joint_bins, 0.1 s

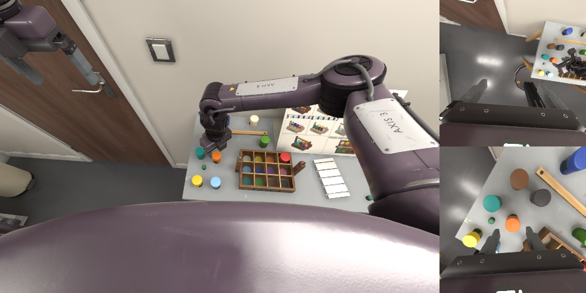R joints 83 7 -111 84 -67 -5 -50, 435 15 99, 0 0 -100, 61 -79 0, 56. L joints -10 139 22 109 -77 47 129, 421 334 472, 0 0 -100, 0 -100 0, 110. Torso joints 889. Base. Head 0 62. Camera 120 2 730, 47 0 -88, 0 -100 0

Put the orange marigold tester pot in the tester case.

125 127 126 124 131 127 126 131 128 128 128 128 128 128 128 255 128 128 128 128 128 128
